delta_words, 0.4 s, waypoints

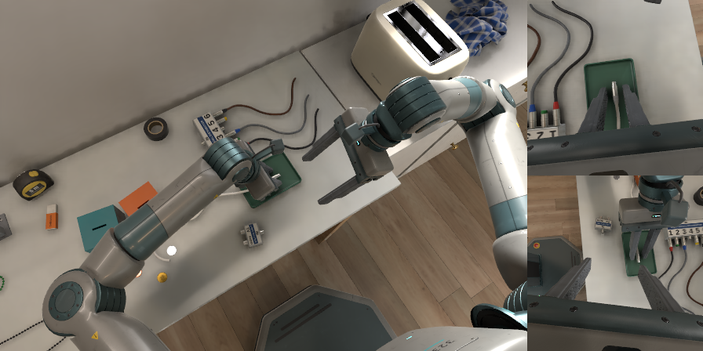R 143 687 268, -43 90 -13, -29 0 96, 90. L 56 826 321, 38 90 23, 53 0 -85, 30. Camera 1649, 4 93 37, 100 -4 0

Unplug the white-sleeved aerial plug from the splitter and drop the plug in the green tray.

R right 1 cw 1 L left 1 up 5 near 1 tipaway 0
